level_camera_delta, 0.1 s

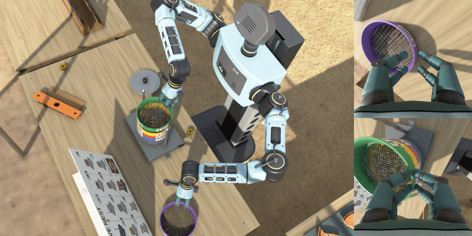R 57 1254 728, -15 98 -13, 73 20 65, 0, tips 18 -6 130, 19 7 130, -19 7 130, -19 -7 130. L 129 1396 346, -5 97 -23, 19 24 95, 19, tips 19 18 131, 19 -18 131, -19 -18 131, -19 18 131. Base. Camera 1458, 7 88 46, 100 -8 0

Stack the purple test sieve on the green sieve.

R498505499501500499500t500523485i499467476m499468476r499534474 L500511496500500500501t500501500i500500500m500500500r500500499 B500500500
